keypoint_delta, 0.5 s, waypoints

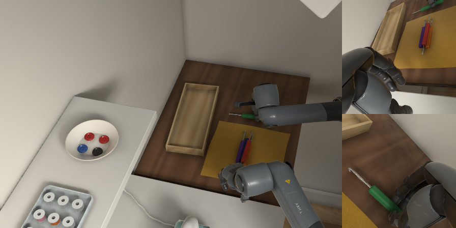R 209 1250 1193, 1 100 -1, 9 0 100, 8, tips 17 34 123, 25 60 124, 6 58 124, -13 56 121. L 107 1156 810, 1 100 1, 34 0 -94, 34, tips 16 -21 123, 26 -72 124, 6 -72 125, -15 -72 121. Base. Camera 1275, -5 71 70, 100 8 0

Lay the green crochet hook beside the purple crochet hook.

R463463462535496492514501472t502510497i499494498m500497499r500499499 L500500500498500504501500496t500500500i500501500m500501500r500500500 B500500500
